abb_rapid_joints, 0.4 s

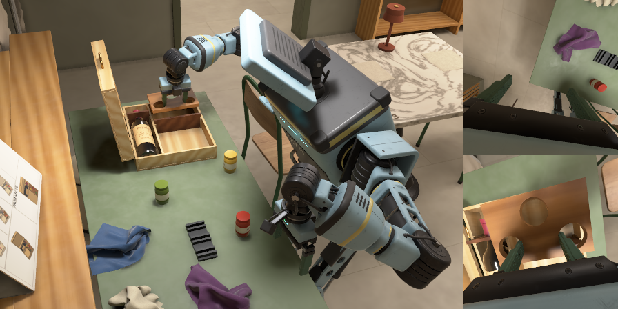R joints 124 99 -95 117 78 -96 114, 342 -566 117, -2 -22 -97, -99 12 0, 66. L joints 128 72 -69 115 107 -116 47, 400 381 284, 0 0 -100, 0 -100 0, 110. Torso joints 387. Base. Camera 888 1020 1192, -35 -70 -62, -90 43 3
T_ROB_R: MoveAbsJ [124.3,99.0,-95.0,117.0,77.6,-96.5,114.2], vmax, fine, tool0;
T_ROB_R: g_MoveTo 66.3;
T_ROB_L: MoveAbsJ [128.4,72.3,-69.3,114.6,106.6,-115.5,46.7], vmax, fine, tool0;
T_ROB_L: g_MoveTo 110.0;
Set_torso [387.4];
Set_base [0.0,0.0,0.0];

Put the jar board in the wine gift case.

T_ROB_R: MoveAbsJ [120.9,99.3,-97.9,115.3,74.9,-90.7,114.3], vmax, fine, tool0;
T_ROB_R: g_MoveTo 56.3;
T_ROB_L: MoveAbsJ [128.3,72.4,-69.3,114.7,106.6,-115.5,46.7], vmax, fine, tool0;
Set_base [-0.2,0.0,0.0];
